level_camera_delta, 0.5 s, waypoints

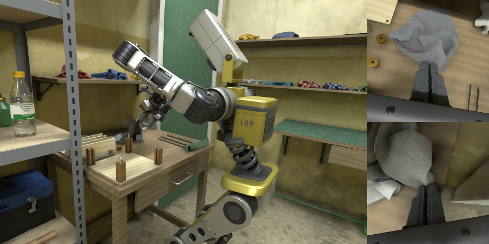R -216 365 1446, -58 81 10, 16 0 99, 2. L -201 228 1061, -55 74 39, 59 0 81, 2. Base. Camera 1182, 1 22 98, 100 -6 0

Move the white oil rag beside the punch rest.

R501488496500500501498 L500500500500500500498 B500500500
